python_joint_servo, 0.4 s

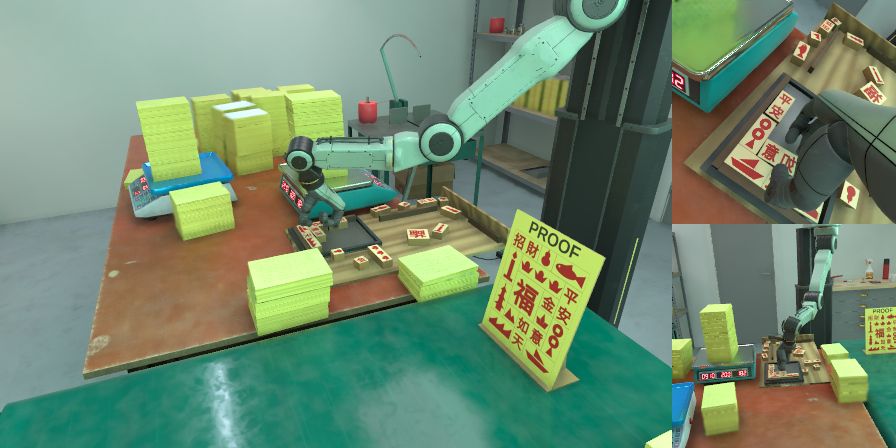R joints 39 40 51 -18 -103 150, 506 -450 830, 26 -20 -94, -95 11 -28, 20, tips 22 29 129, 23 84 131, 8 52 89, -13 48 78. Torso joints 689. Base. Camera 1111 614 1439, -48 -76 -44, -83 55 -4
arm.servo_j([0.683, 0.690, 0.886, -0.322, -1.803, 2.617])
arm.gripper.move(0.020)
arm.move_thumb(0.022, 0.029, 0.129)
arm.move_index(0.023, 0.084, 0.131)
arm.move_middle(0.008, 0.052, 0.089)
arm.move_ring(-0.013, 0.048, 0.078)
torso.move(0.689)
base.move(0.000, 0.000, 0.000)

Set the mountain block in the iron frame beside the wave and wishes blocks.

arm.servo_j([0.726, 0.527, 1.173, -0.409, -1.806, 2.111])
arm.move_thumb(0.022, 0.028, 0.129)
arm.move_index(0.022, 0.084, 0.130)
arm.move_ring(-0.013, 0.048, 0.079)
